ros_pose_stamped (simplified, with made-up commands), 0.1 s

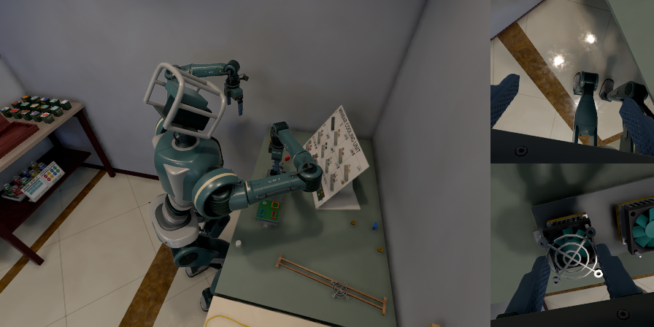R 431 -41 119, 0 -1 -100, -71 -70 1, 52. L 385 288 280, 0 0 -100, 0 -100 0, 110. Base. Camera -154 -761 1011, 35 63 -69, 86 -51 -2
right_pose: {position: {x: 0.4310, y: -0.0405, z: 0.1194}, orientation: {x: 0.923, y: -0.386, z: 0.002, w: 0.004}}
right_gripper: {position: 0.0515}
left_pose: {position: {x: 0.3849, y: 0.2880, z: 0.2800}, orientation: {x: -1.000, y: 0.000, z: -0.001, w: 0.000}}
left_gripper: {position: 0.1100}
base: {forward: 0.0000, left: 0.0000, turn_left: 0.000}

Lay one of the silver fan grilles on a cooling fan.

right_pose: {position: {x: 0.4319, y: -0.0400, z: 0.1164}, orientation: {x: 0.923, y: -0.386, z: 0.001, w: 0.004}}
right_gripper: {position: 0.0416}
left_pose: {position: {x: 0.3850, y: 0.2878, z: 0.2802}, orientation: {x: -1.000, y: 0.000, z: -0.001, w: 0.000}}
base: {forward: 0.0001, left: 0.0002, turn_left: 0.000}
